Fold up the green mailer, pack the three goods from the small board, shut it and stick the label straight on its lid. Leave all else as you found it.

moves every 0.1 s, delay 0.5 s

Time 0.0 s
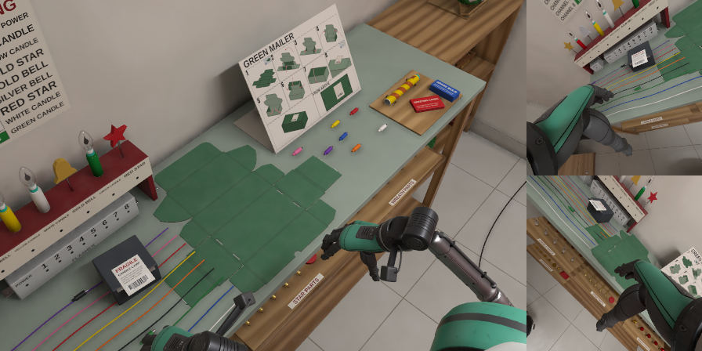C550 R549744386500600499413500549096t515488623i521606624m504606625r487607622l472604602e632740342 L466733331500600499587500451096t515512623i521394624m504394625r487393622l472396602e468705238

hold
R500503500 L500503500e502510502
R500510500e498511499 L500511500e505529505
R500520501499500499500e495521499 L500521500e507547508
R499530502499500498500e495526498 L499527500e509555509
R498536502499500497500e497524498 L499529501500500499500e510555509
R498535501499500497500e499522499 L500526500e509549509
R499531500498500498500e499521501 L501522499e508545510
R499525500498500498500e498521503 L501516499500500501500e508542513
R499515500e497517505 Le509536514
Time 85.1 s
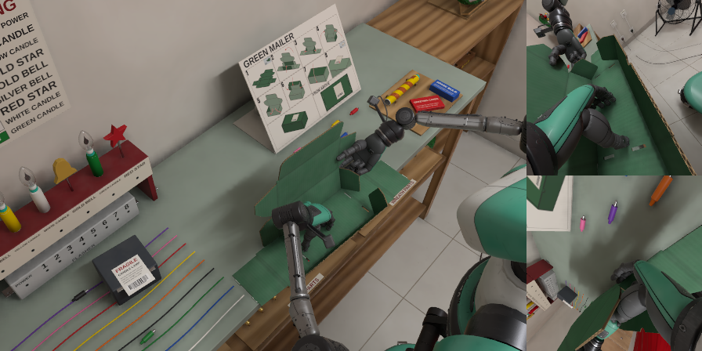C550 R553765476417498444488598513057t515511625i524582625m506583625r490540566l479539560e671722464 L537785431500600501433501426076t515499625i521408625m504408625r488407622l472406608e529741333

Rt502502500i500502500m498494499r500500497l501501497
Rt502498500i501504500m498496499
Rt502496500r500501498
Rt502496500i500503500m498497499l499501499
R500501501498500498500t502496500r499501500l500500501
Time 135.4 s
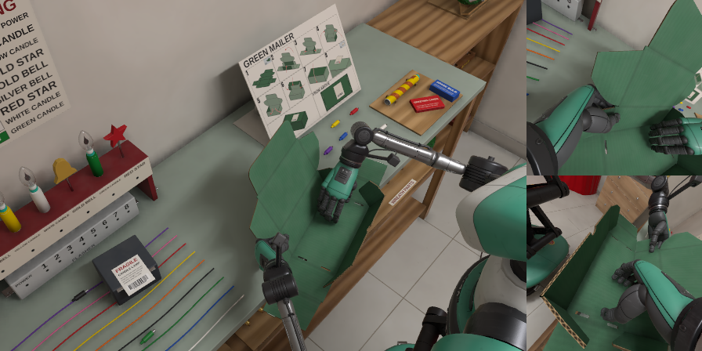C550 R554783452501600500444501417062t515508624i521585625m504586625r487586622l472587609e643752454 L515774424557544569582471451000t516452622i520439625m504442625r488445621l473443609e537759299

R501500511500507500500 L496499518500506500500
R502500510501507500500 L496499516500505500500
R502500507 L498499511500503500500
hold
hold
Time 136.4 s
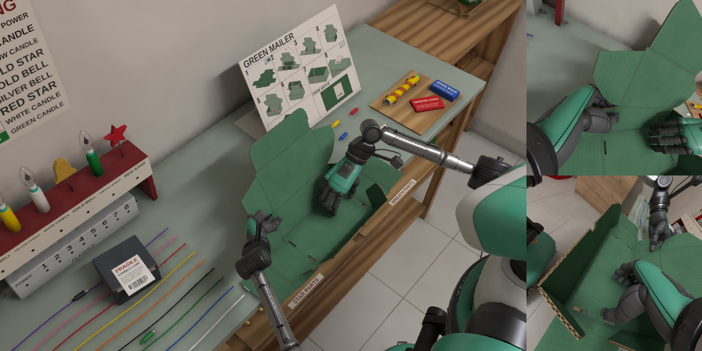C550 R556783457502600501430502429062t515508624i521585625m504586625r487586622l472587609e648751454 L512774436569543558572471437000t516452622i520439625m504442625r488445621l473443609e533754316

R500504500
R502508500
R504510499
R506512499
R505512499m501499501
R504512499500500498500
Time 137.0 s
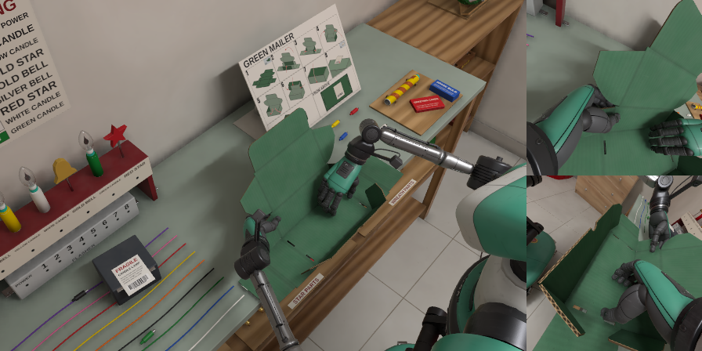C550 R555783457502600501430502429062t515508624i521585625m504586625r487586622l472587609e647751454 L511774437569543558572471437000t516452622i521439625m504442625r488445621l473443609e533753317

Ri501499501
Ri501499501
hold
Ri501499500 Lt502477487i499515494r500502499
Ri502499500m501499501 Lt501489495i500507498m500504498r500501500
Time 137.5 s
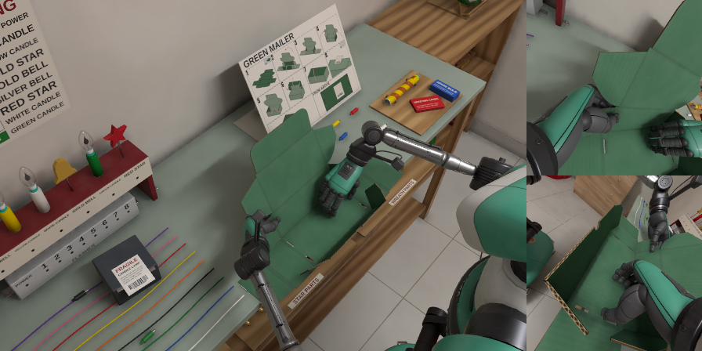C550 R556784457499600500429500429063t514509624i520586625m503586625r487586622l472587609e649752454 L511775437569543558572471437000t516452622i521439625m504442625r488444621l473443609e533753317

Rt502499501 Lt500501500i500499500m500499500r501500500
Ri502498500 Lt500501500r500499500l500499500
Rm502499501 Lt500501500i500498500m500498500r500498500l500498500
Rm502499501 Lt501501500i500498500m500498500r500497500l500497500
Lt501503500i500496500m500496500r500496500l500495500
Lt500517501i500490500m500491500r500491500l500491501
Lt499523501i500485500m500486500r500490500l501488501
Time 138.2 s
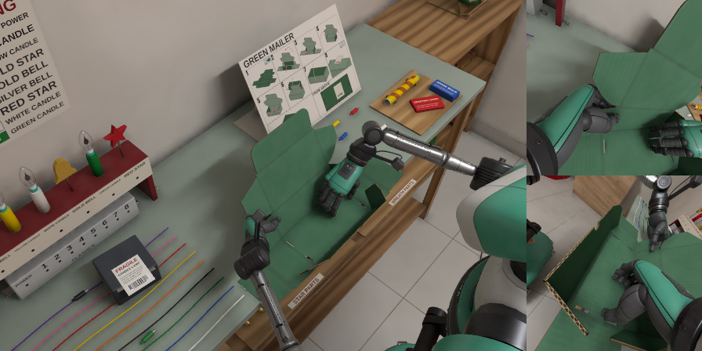C550 R556784457499600500429499430062t514508624i521586625m504586625r487586622l472587609e649752454 L511774437569543558572471437000t516453622i521439625m504441625r488443621l473443609e533753317

L500501501t499526501i500482500m500483500r500487500l501486501
Rt503500499m501499501 Lt500523501i500482501m500483501r500485501l499480500
Ri500499500 Li500489500m500490500r500487500l499485500
Lt500508500i500497500r499489500l499490499
Li500502500
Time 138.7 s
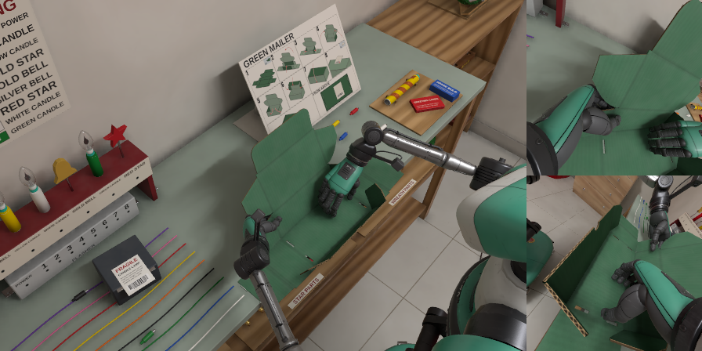C550 R555784456499600500429500430062t514508625i522585625m504585625r487586622l472587609e649752454 L511774437569543558572471437009t516459623i521433625m504436625r488438621l473437609e533753317

Ri499498501 Li500504500
Rt503500501 Lr500499500
hold
Rm500499501 L493501493
L484502482
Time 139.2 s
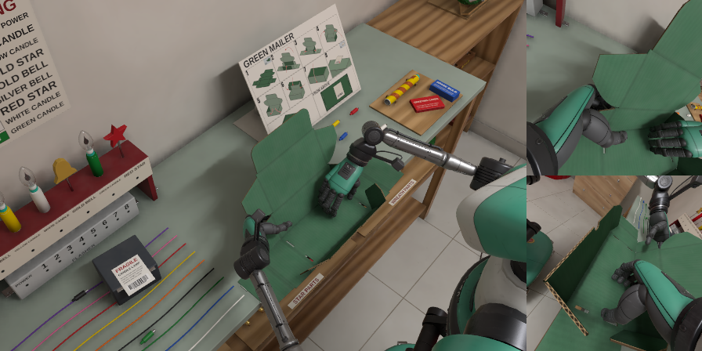C550 R556784457499600500429499429063t514508624i522585625m504585625r487586622l472587609e649752454 L511774437569543558572471437061t515490624i521412625m504416625r488417622l472414609e533753317

L478503474
L477503472
Rm500500501 L479502473499501503500
Ri501499500 L482501474497502508500
L488500478495503513500
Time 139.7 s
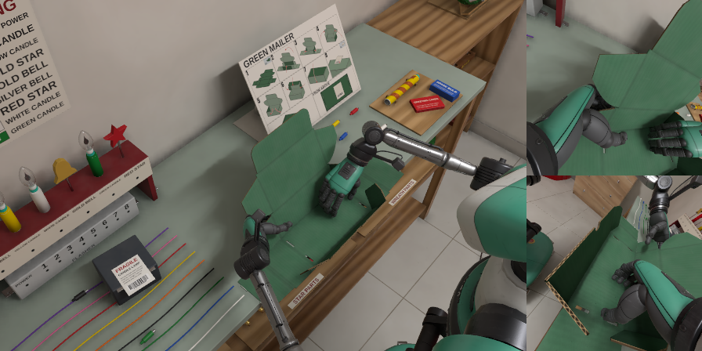C550 R556784456499600500429499429062t515508624i521585626m504585625r487586622l472587609e649752454 L510774436569543558572471437060t515490624i521416625m504416625r487415622l472413609e533753317

Rt504500501 L494500483494503516500
L499500488493503518500
Ri501499500 L501499490493504519500
Rm500501501 L502499492493504519500
Rt504500500 L502499492493504519500
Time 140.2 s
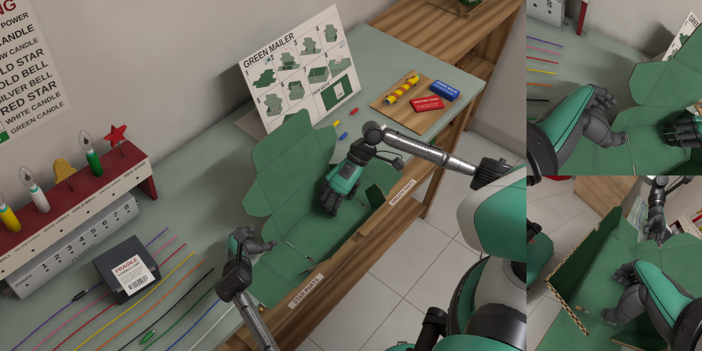C550 R556784456499600500429499429062t515508624i520585626m504585625r487586622l472587609e649752454 L499775421566550556573475437060t515490624i521416625m504416625r487415622l472413609e530752306

L502500492493504519500e495492488
L502500493493504518500
L502500495495503513500
Rt504500500i501499500
hold
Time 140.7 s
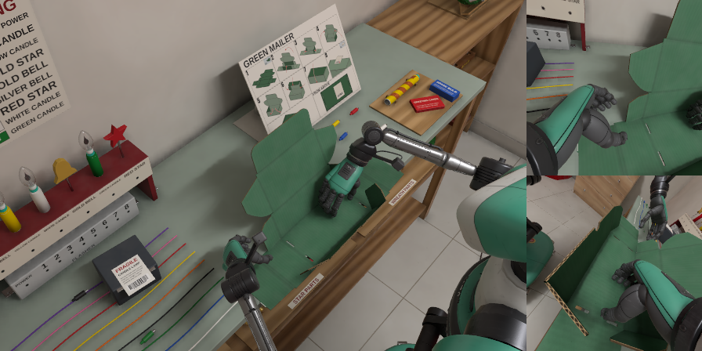C550 R556784456499600500429500429062t515508625i521585626m504585625r487586622l472587609e649752454 L498776414549574546575491434060t515490624i521416625m504416625r487415622l472413609e528749299

L500501501500500500500
Rt504500500
hold
hold
hold
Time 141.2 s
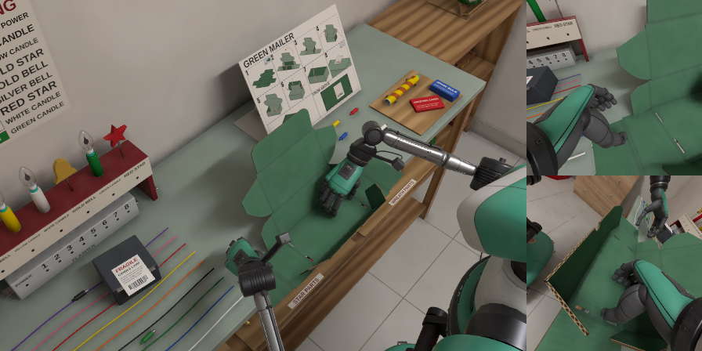C550 R556784456499600500429500429062t515508625i521585626m504585625r487586622l472587609e649752454 L499776410533587537572502431060t515490624i521416625m504416625r487415622l472413609e527747296

Rm499501501 L499501502
hold
Ri501499499
Rt505500500
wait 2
Ri499501501m500501502 Lt500501500
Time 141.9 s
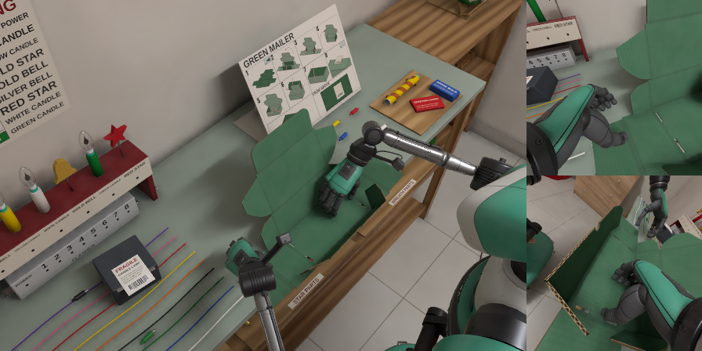C550 R556784456499600500429499429062t515508624i521585625m504585625r487586622l472587609e649752454 L499776410533587537572502431060t515490624i521416625m504416625r487415622l472413609e527747296

Lt500504501i500496501m500498501r500503500
Lt500511501i501491501m501492501r500521493l502511501
Lt500517500i502483500m502484501r501538476l505533493
Lt500517498i502484498m502481499r503540453l507547470
Rt503500501m501501502 Lt500512498i502490498m502486499r503523455l504536454
Rt502500501i499502501 Li501496499r502508472l504515461
Lr500501489
Ri499502500 Lr500500495l500499493
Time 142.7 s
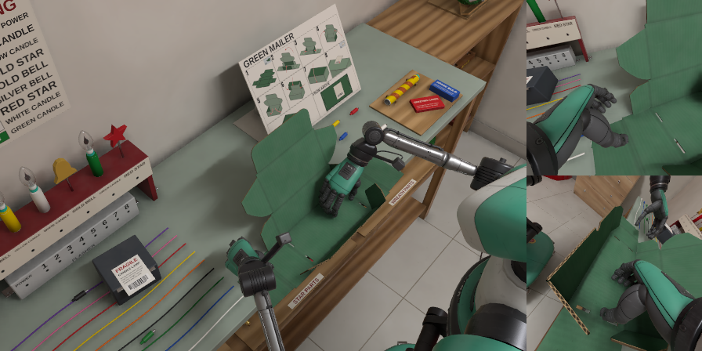C550 R556784456499600500430499429062t516508624i522584625m503586625r487586622l472587609e649752454 L499776411533587537572502431072t515497625i522409626m504411626r487428618l473419610e527747296

Rt501500500 L502503505499500500500t500496501i500502500m500504500l500499496
L511510517497499500500t500491501i500509500m500510500
Rm501501501 L520514525496499501500t500491501i500511500m500512500
Rt500501500 L527511521t500493501m500511500
L529504508t500494500i500501499m500505500
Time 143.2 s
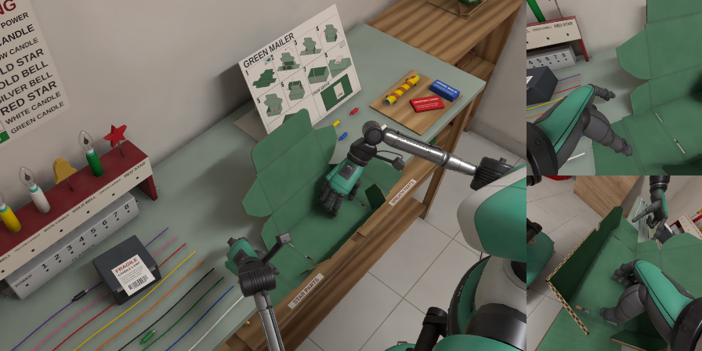C550 R556784456499600500430499429062t517509625i521585626m504586626r487586622l472587609e649752454 L499776411533587537572502431096t515512623i524396625m506394625r490460568l479462563e527747296

L530501495t500497500i500501500m500501500
Rt499500500 L530501491t500488501i500505501m500504500r500500498l500500498
Ri500499500 L530502501t501478500i500512501m500509499r500500497l501500497
Rt499500500 L529501514t501477500i500512501m500510499r500500497
Rt498500500 L527501522t500506499i501499499m500497500r500500501l500500501
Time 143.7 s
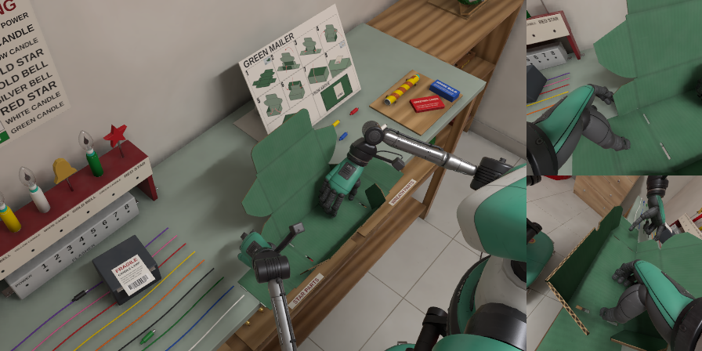C550 R556784456499600500429500429063t517508625i521586626m504586625r487586622l472587609e649752454 L509780418532588535573500432079t515502625i524408625m506408625r490459566l479461560e529751302

L519501519i501493499e502502517
Rt498501500 L502501504i501491499
Ri501499500 L486501487i501494499r500500501
L478501473i501496500
Rt497500500 L481501466t500501500i501499500
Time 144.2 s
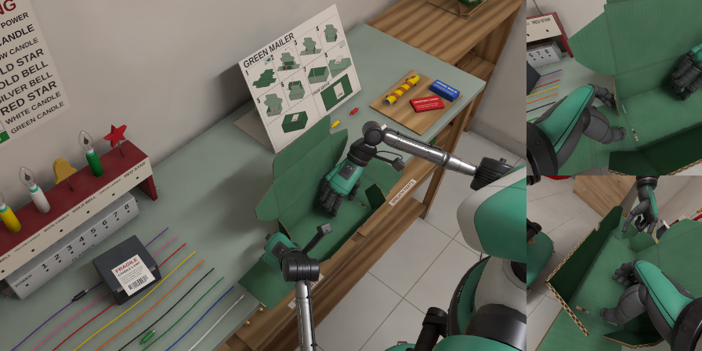C550 R556784456499600500429499429063t516508624i520586625m504585625r487586622l472587609e649752454 L522780418532588535573501432049t516480625i523416626m506416624r490460563l479461557e532754301

L489501457i500502500
Rt497501500i501498500 L500502458
L516501478i499502500
L524501503
Rt497501500 L514500521
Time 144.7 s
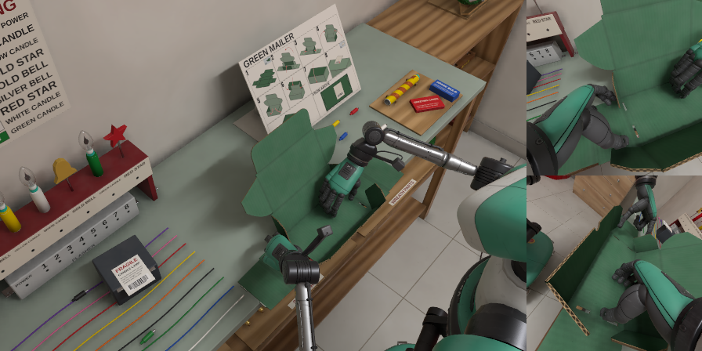C550 R556784456499600500429499430063t516508624i521586625m504585625r487586622l472587609e649752454 L519780412532588535573501432075t515497624i524406625m506409625r490460566l478461559e531752295

Rt496501500i500498500 L497501528
L485500531e492500532
L486500532e493499532
Rm502502502 L499500532e497501531
Rm502502502 L512501531
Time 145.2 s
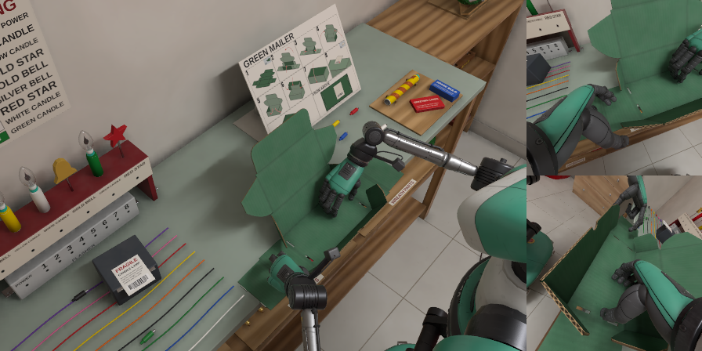C550 R556784456499600500429499430062t516508624i522585625m504585625r487586622l472587609e649752453 L524780403532588535573501432074t515497624i523409625m506409625r490460566l478461559e533752285

Ri499499500 L520500529
L518501522
Rt496502500 L503501504t504498501i502499501
L487501487t505499501
Rt495502499 L478500477500501502500
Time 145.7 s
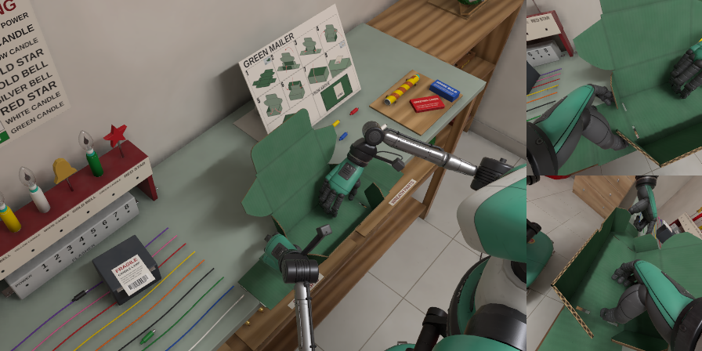C550 R556784456499600500429500430062t516508624i522585625m504585625r487586622l472587609e649752454 L521780418532588534573500431075t513499624i523409625m506409625r490460566l478461559e531753300

Ri500501500 L478499474501504505500
L482497474502508510500t500499500i500499500m500501500
Rt497501500 L485496475503510514500t499493500i499503500m500505500r500500499l501500499
L487495476503512516500t498501499i499501499m500500501r500500501l501500500
Rt498500501 L487495476503512516500m500499500e496484467
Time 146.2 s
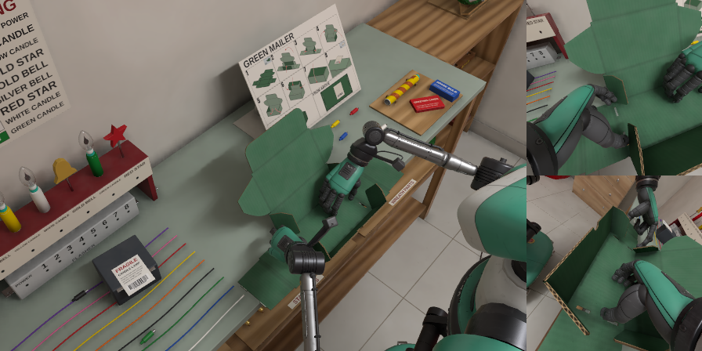C550 R556784456499600500429500430062t516509624i521584625m504586625r487586622l472587609e649752454 L522780419531589534572501431073t516497625i524408626m506409625r490460566l478461559e531754302

L487495476503512516500r500500501l500500501e496482467
Rt499500501m501501502 L489496479503511514500t500502500i500499500
L493498488502507508500
hold
Rt500499500 L499501501500500500500
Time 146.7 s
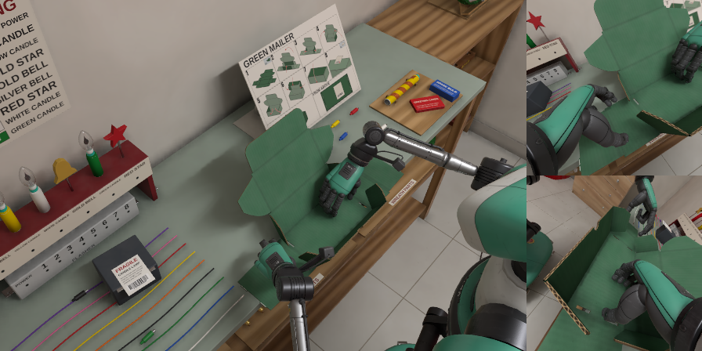C550 R556784456499600500429499430061t513509624i521585625m504586625r487586622l472587609e649752453 L514778407518592534559518421069t515495625i524410625m506410626r490460566l479461559e530750289

hold
Rt501499499
Lt500501500i500499500m500499500
L501497496503499504500t500506500i500494500m500493500
Rt501499500 L503492488508498510500t500512499i500490500m500488500
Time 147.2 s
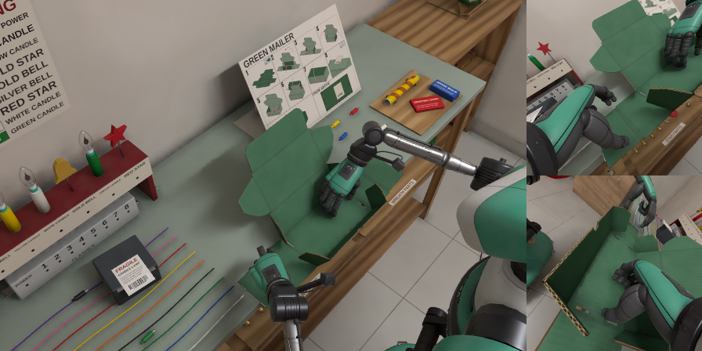C550 R556784456499600500429500430061t513509625i521585625m504585625r487586622l472587609e649752454 L510776400507593536545530416074t515498624i523409625m506409625r490460567l479461560e529744278

L504489482512497514500t500513499i500487499m500486500
L505488480514497516500m500491500
Rt502499500 L505490481514498516500
L506493482514498516500
Rt502499501m500502502 L504501484513498514500
L501512487511497513500
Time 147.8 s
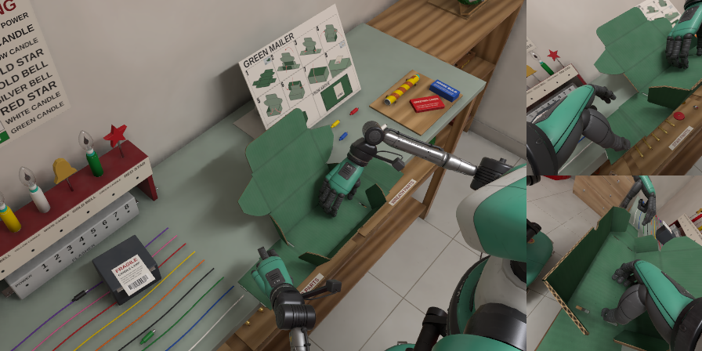C550 R556784456499600500429499429062t514508624i521585625m504585625r487586622l472587609e649752454 L511774397498590543544539419091t515506624i524400625m506400625r490460567l479461560e531744274

L496524495507498509500
L491533504
Rt503499500 L486527512
L483514516
Rt504499500 L484496515501501500500
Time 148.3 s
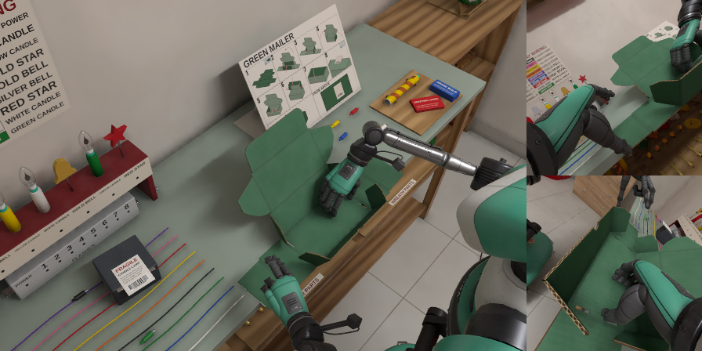C550 R556784456499600500429499429062t514509624i521585625m504585625r487586622l472587609e649752454 L512770388475574562532567433096t515512623i524394624m507394625r490460567l479461560e547749260

Rm500503501 L489485510501503501500
L496480506502508501500
L500480505503514501500
L501484505503519501500
Rt504498501 L502487504503521501500t499497501
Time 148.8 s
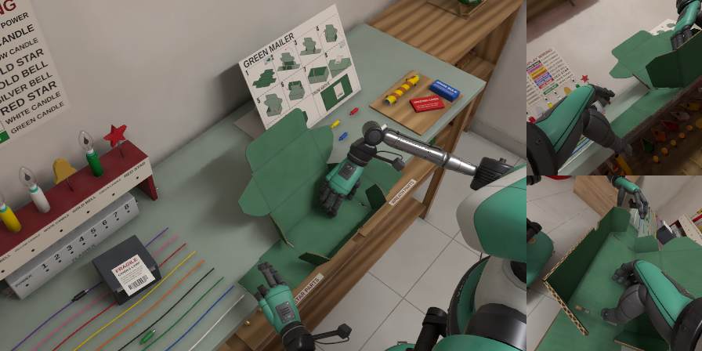C550 R556784456499600500429499429062t514509624i521585625m504585625r487586622l472587609e649752454 L506780392470569566529572437096t515512623i524394624m507394625r490460567l479461560e554759266

L502489504503521500500t498496501
Ri501499501 L503490504503521500500
Rm501503502 L504491504502521500500t498495501
L505492504501522500500
Rt503497500 L505493505501522500500t498496501e484490518
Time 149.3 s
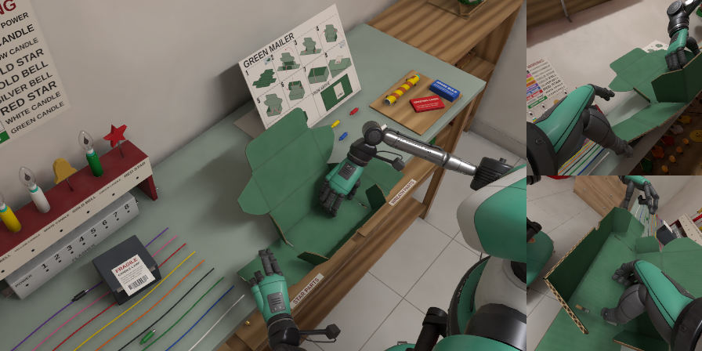C550 R556784456499600500429500429062t515509624i520586625m504586625r487586622l472587609e649752454 L506772394483566573514575436096t516515622i524394624m506394625r490460567l479461560e542748265

L505493505501522500500t497496501
Rt503497499m502503501 L506494505501521499500
Rt503497499i502500499 L506493506501521499500
L506494507501522499500t497496500
Rt501498500 L506494508501522500500
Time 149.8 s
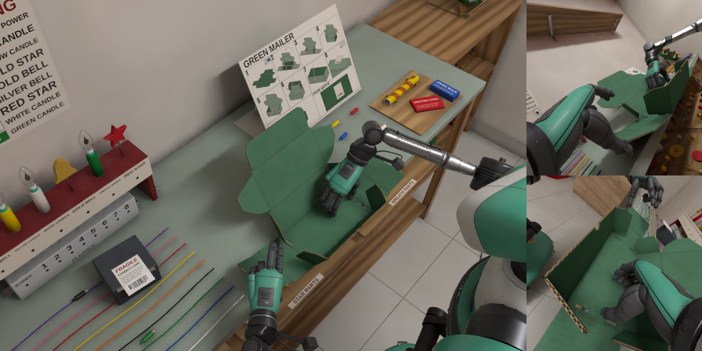C550 R556784457499600500429500429061t515509625i520585626m504585626r487586622l472587609e649752454 L510766396513563577489578438096t516512623i524394624m506394625r490460567l479461560e527733270

L507494507501522500500t498496500
Rt500498500 L506494507500521500500t497497500
L505496505500516499500t498498501
Rt499499500i500499501 Lt500498501
Ri499499501m501503502
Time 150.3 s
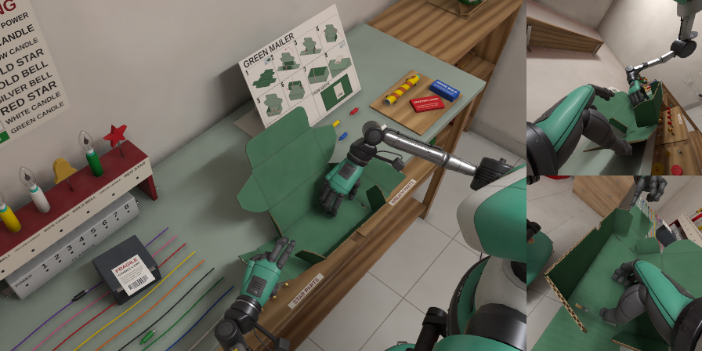C550 R556784457499600500429499430063t517507624i522585625m504585625r487586622l472587609e649752454 L513763397538561570471579446096t515511623i524394624m506394625r490460567l479461560e522732280

Lt502499500
Rt498499501
Lt502500500
Lt502499501
Rt498499500
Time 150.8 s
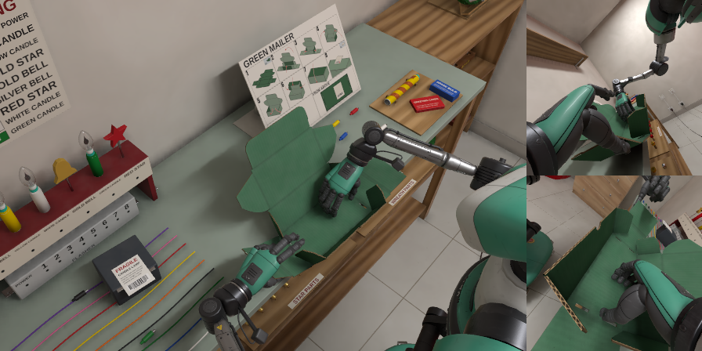C550 R556784457499600500429499430063t517507624i522585625m504585625r487586622l472587609e649752454 L516761398554560559459580456096t513508623i524394624m506394625r490460567l479461560e518732294

Ri499500500 Lt502499501
Lt502500500
hold
Rt498500500
hold
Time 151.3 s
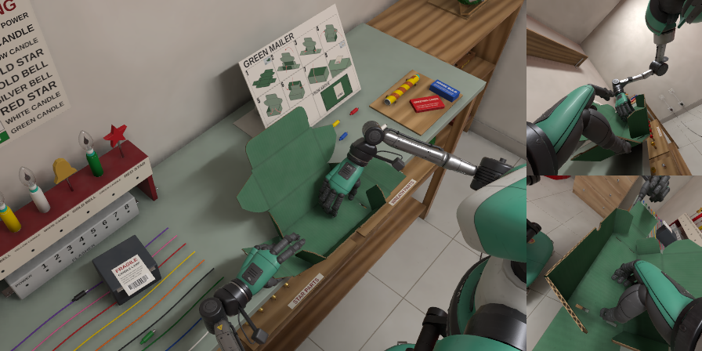C550 R556784456499600500429499430062t516508625i521585626m504585625r487586622l472587609e649752454 L516761398554560559459580456096t515508624i524394624m506394625r490460567l479461560e518732294

hold
Rt497500500
hold
Ri500501500 Lt499500500
hold
Ri500501499
